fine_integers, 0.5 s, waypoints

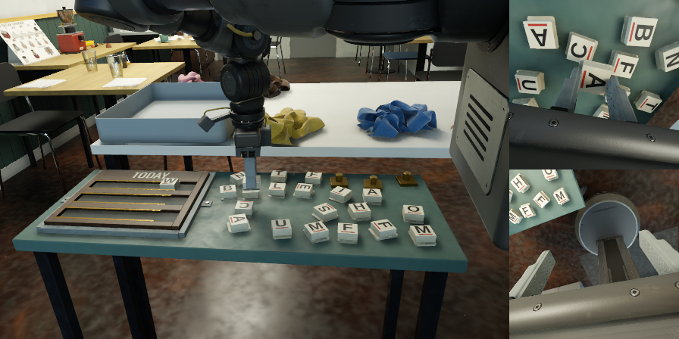R 315 42 330, 0 0 -100, 0 -100 0, 110. L 422 480 72, 3 0 -100, 98 21 3, 33. Base. Camera -294 274 437, 87 24 -42, 25 -97 -5
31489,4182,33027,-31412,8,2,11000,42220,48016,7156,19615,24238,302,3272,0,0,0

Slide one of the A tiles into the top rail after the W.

31508,4198,33034,-31429,8,2,11000,45637,64847,6035,20398,22745,1406,48,8,2,0
